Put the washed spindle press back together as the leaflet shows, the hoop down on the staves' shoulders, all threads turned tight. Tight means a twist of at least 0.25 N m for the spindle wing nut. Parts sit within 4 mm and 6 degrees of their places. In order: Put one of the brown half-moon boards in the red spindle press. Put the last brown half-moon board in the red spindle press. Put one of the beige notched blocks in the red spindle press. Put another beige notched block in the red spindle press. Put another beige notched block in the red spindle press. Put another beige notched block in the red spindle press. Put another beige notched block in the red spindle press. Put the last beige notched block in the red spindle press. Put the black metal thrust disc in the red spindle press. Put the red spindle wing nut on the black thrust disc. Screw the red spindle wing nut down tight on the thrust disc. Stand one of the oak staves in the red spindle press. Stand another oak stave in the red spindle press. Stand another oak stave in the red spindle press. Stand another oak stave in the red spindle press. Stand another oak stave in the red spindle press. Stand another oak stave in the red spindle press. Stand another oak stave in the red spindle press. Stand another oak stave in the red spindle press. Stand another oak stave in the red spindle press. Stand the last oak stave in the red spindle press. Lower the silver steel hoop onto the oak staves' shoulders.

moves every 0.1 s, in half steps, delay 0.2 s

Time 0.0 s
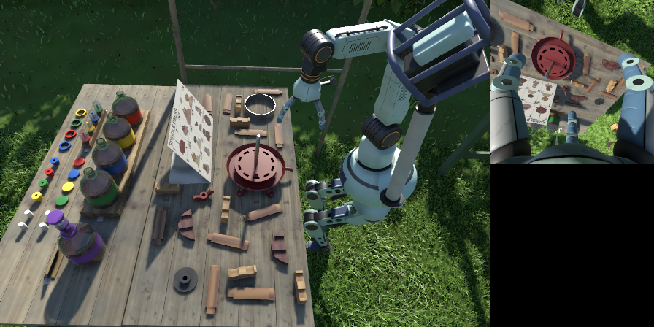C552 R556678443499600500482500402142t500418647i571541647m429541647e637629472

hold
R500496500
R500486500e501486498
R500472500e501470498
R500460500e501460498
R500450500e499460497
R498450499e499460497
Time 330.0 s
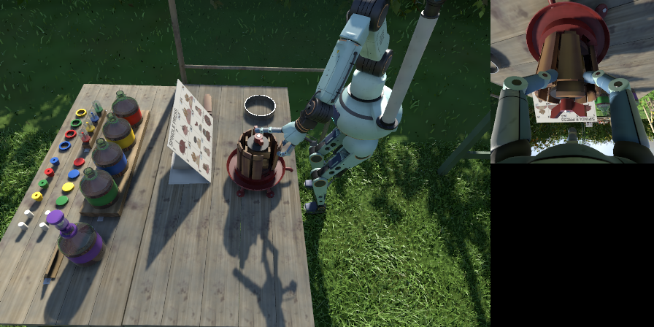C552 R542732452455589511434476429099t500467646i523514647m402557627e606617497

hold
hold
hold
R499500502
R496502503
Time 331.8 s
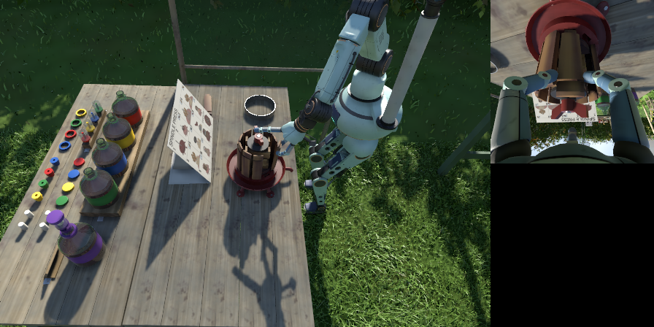C552 R541732453455588511435475428099t500467646i523514647m402557627e606617497

R500508500
R500508500
R496510503501500503500
R494512504502500505500
R492514503503500508500
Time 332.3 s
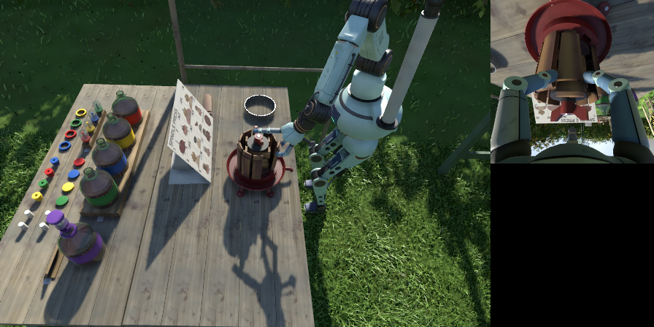C552 R541734453454588511435475428099t500467646i523514647m402557627e605618497

R494516504
R496514503500500504500
R497512501501500503500
hold
hold
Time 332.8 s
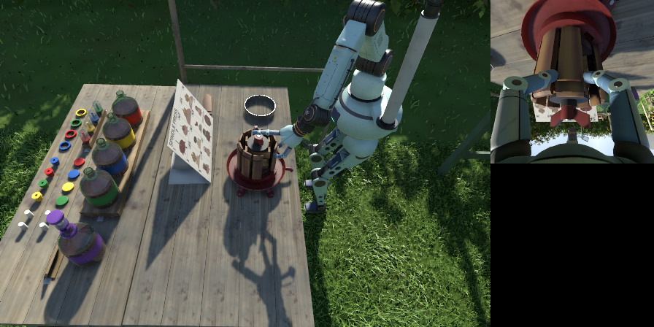C552 R539737454450586512436473428099t500467646i523514647m402557627e604620495

hold
Rt500503502i506503500
Rt500505502i505503500
Rt500506502i505503500
Rt500506500i505503500
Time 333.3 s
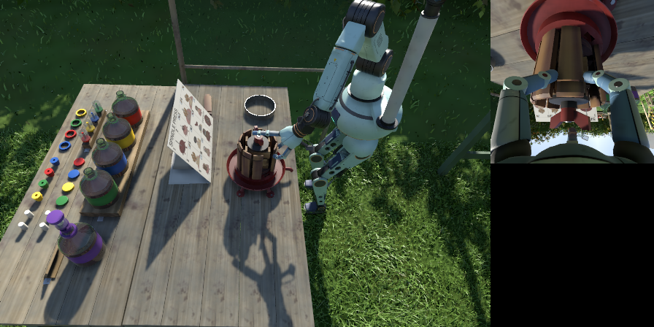C552 R539738454450586513436473428100t500467646i524515647m402557627e603621494

Rt500504498i506503500
Rt500496498i507503500
Ri505503500
Rt500494499
Rt500497500i501501500
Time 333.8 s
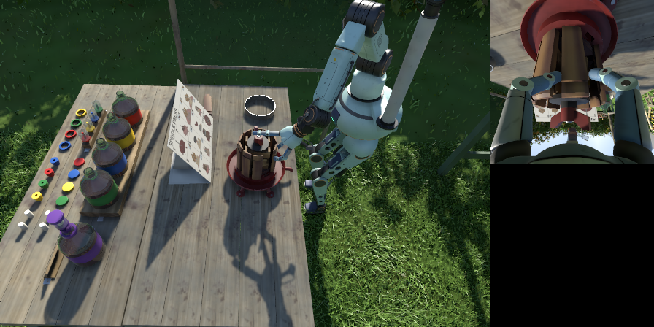C552 R539738454450586513436473428104t500472647i533520647m402557627e603621494

Rt500500501
Rt500502501
Rt500502500
hold
Rt500501499
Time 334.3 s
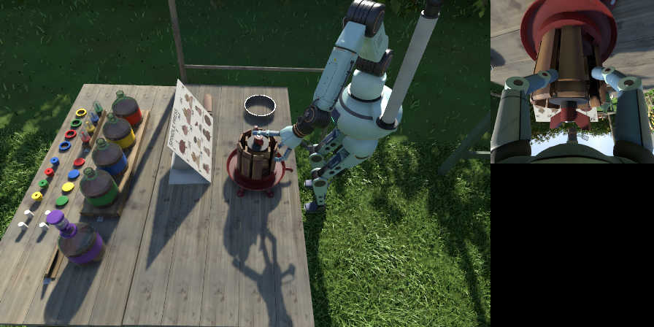C552 R539738454450586513436473428109t500467647i535522647m402557627e603621494

hold
R506496496
R513490495
R521478497501498498500
R524466501503494495500
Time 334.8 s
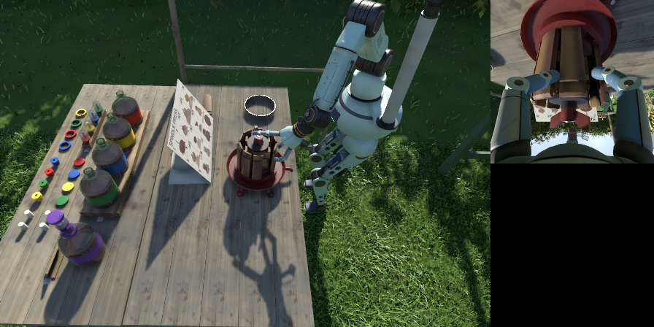C552 R539738453450586513436473428108t500469646i535522647m402557627e604621494

R523452518508488488500
R514446540511482481500i501500500
R502452565512478475500
R489464586513476473500
R481484600511480477500i501500499
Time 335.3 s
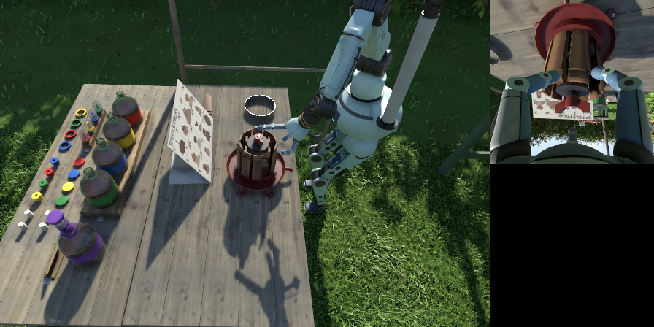C552 R545728457456589513441482421108t500469646i536522647m402557627e609614502

R476504604507486481500
R475520608503492486500
R472530609501496489500i501500500
R471534610503496490500
R471534610502496492500
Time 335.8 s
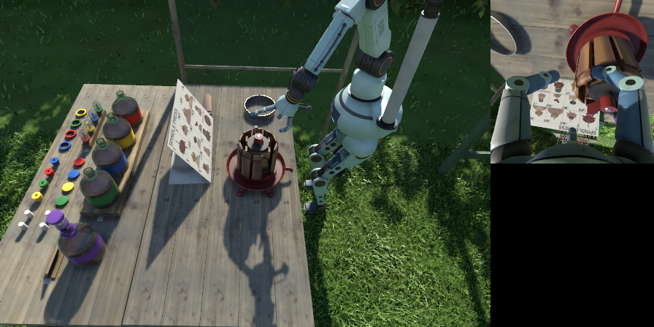C552 R541725484472595513453498412108t500469646i537522646m402557627e608608517

R470532608500498491500
R470534608500498491500
R468534607500496491500
R469536605501496489500
R463542604500498487500
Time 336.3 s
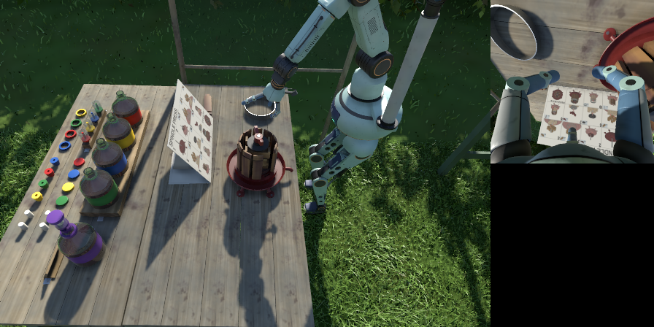C552 R532735514480597512455502411108t500469646i537521647m402557627e599610527

R456548601499500484500
R450552594497500479500
R447556592496500476500
R445558591496500476500
R446560589496500476500
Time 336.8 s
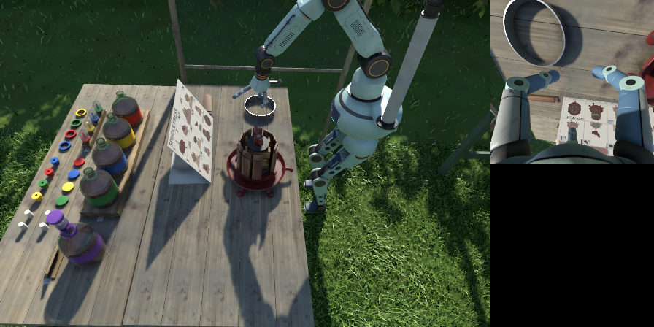C552 R522747542495599510458507410108t500469646i537521647m402557627e584621538

R446562589494500475500
R447558587496502476500
R452550577497502479500
R458544564497500483500
R469530545498500490500
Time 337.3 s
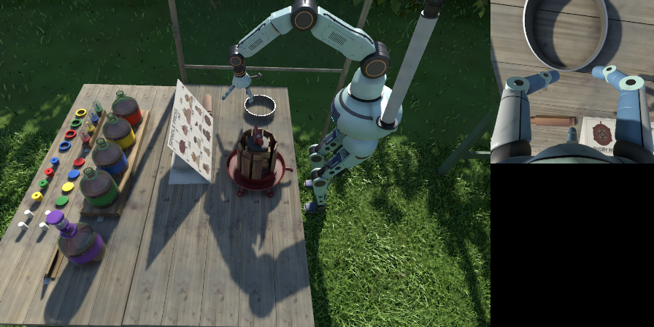C552 R508763567520598505460513409108t500469646i537521647m402557627e564650552

R482518529500500496500
R491508514501500498500
hold
hold
hold
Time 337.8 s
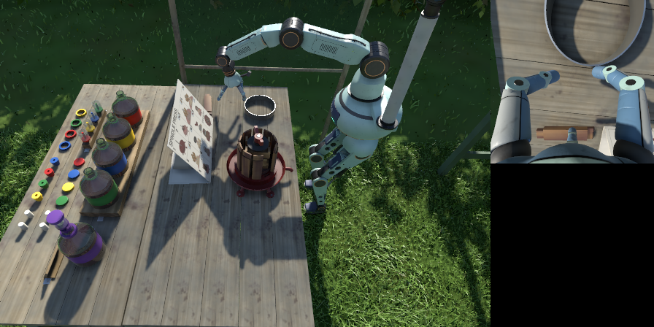C552 R501771578530595503461515409108t500469646i537521647m402557627e558672559

hold
R498500499
hold
R497500501
hold
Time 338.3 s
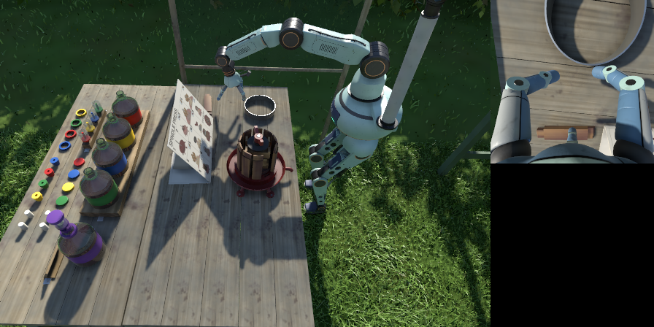C552 R501771578530595503461515409108t500469646i537521647m402557627e558672559

hold
hold
B505500500
B518500500
B534500500
B546500499
